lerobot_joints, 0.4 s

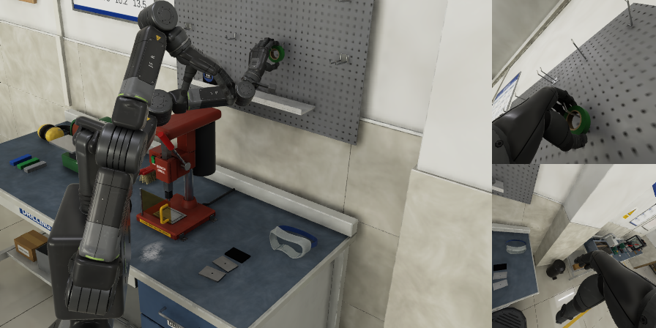R joints 168 -12 -99 26 123 -115 43, 298 52 706, 0 0 -100, 100 0 0, 96, tips 15 -12 123, 21 106 124, 4 106 125, -13 107 122, -28 104 102. L joints -31 130 20 59 -7 -52 132, 585 698 638, 67 74 -4, 9 -13 -99, 58, tips 15 -9 124, 21 -82 125, 4 -83 126, -13 -76 121, -28 -78 109. Torso joints 281. Camera 242 -1190 1152, 11 89 -45, 99 -12 2
{"right_j1.pos": 167.7, "right_j2.pos": -11.7, "right_j3.pos": -99.2, "right_j4.pos": 26.5, "right_j5.pos": 122.9, "right_j6.pos": -115.3, "right_j7.pos": 42.7, "right_grip.pos": 100, "right_thumb_x.pos": 14.9, "right_thumb_y.pos": -12.0, "right_thumb_z.pos": 123.1, "right_index_x.pos": 21.1, "right_index_y.pos": 105.6, "right_index_z.pos": 124.2, "right_middle_x.pos": 3.9, "right_middle_y.pos": 106.3, "right_middle_z.pos": 125.3, "right_ring_x.pos": -12.6, "right_ring_y.pos": 106.7, "right_ring_z.pos": 121.6, "right_little_x.pos": -28.2, "right_little_y.pos": 104.3, "right_little_z.pos": 102.2, "left_j1.pos": -31.1, "left_j2.pos": 129.7, "left_j3.pos": 20.5, "left_j4.pos": 59.4, "left_j5.pos": -7.4, "left_j6.pos": -52.3, "left_j7.pos": 131.6, "left_grip.pos": 60, "left_thumb_x.pos": 15.2, "left_thumb_y.pos": -9.4, "left_thumb_z.pos": 124.2, "left_index_x.pos": 21.0, "left_index_y.pos": -81.7, "left_index_z.pos": 125.4, "left_middle_x.pos": 3.8, "left_middle_y.pos": -82.8, "left_middle_z.pos": 125.6, "left_ring_x.pos": -12.7, "left_ring_y.pos": -75.8, "left_ring_z.pos": 121.3, "left_little_x.pos": -27.5, "left_little_y.pos": -77.8, "left_little_z.pos": 109.1, "t1.pos": 280.9}

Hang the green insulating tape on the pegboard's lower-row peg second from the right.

{"right_j1.pos": 167.7, "right_j2.pos": -11.7, "right_j3.pos": -99.2, "right_j4.pos": 26.5, "right_j5.pos": 122.9, "right_j6.pos": -115.3, "right_j7.pos": 42.7, "right_grip.pos": 100, "right_thumb_x.pos": 14.9, "right_thumb_y.pos": -12.0, "right_thumb_z.pos": 123.1, "right_index_x.pos": 21.1, "right_index_y.pos": 105.6, "right_index_z.pos": 124.3, "right_middle_x.pos": 3.9, "right_middle_y.pos": 106.3, "right_middle_z.pos": 125.3, "right_ring_x.pos": -12.6, "right_ring_y.pos": 106.7, "right_ring_z.pos": 121.6, "right_little_x.pos": -28.2, "right_little_y.pos": 104.3, "right_little_z.pos": 102.2, "left_j1.pos": -31.4, "left_j2.pos": 129.8, "left_j3.pos": 20.6, "left_j4.pos": 59.0, "left_j5.pos": -7.4, "left_j6.pos": -52.1, "left_j7.pos": 131.8, "left_grip.pos": 79, "left_thumb_x.pos": 15.2, "left_thumb_y.pos": 1.4, "left_thumb_z.pos": 124.3, "left_index_x.pos": 21.1, "left_index_y.pos": -92.9, "left_index_z.pos": 125.4, "left_middle_x.pos": 3.8, "left_middle_y.pos": -94.1, "left_middle_z.pos": 125.6, "left_ring_x.pos": -13.1, "left_ring_y.pos": -93.2, "left_ring_z.pos": 121.3, "left_little_x.pos": -26.6, "left_little_y.pos": -91.8, "left_little_z.pos": 108.1, "t1.pos": 280.9}
